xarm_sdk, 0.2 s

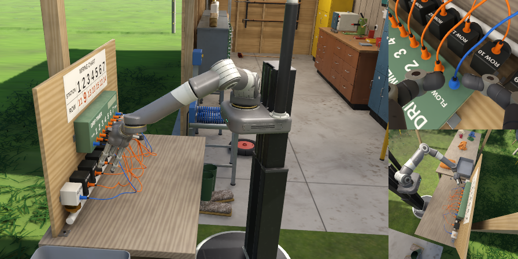R 708 116 285, 42 -69 -59, 16 70 -70, 22, tips 0 -24 158, 30 125 157, 0 22 160, -30 125 157. Base. Camera 589 1739 1005, -15 -91 -38, -99 15 3
arm.set_servo_cartesian([708.3, 116.1, 284.6, -130.2, 23.7, -167.3])
arm.set_gripper_position(124)
arm.move_thumb(0.0, -23.6, 157.8)
arm.move_index(30.3, 124.7, 156.7)
arm.move_middle(0.0, 21.9, 160.0)
arm.move_ring(-30.3, 125.1, 156.6)
base.move(0.0, 0.0, 0.0)

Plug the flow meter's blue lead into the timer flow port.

arm.set_servo_cartesian([667.5, 125.1, 293.8, -130.0, 23.6, -167.4])
arm.set_gripper_position(121)
arm.move_thumb(0.0, -23.4, 157.8)
arm.move_index(30.3, 124.6, 157.1)
arm.move_middle(0.0, 21.9, 160.2)
arm.move_ring(-30.3, 124.8, 156.6)
base.move(0.1, 0.0, 0.0)
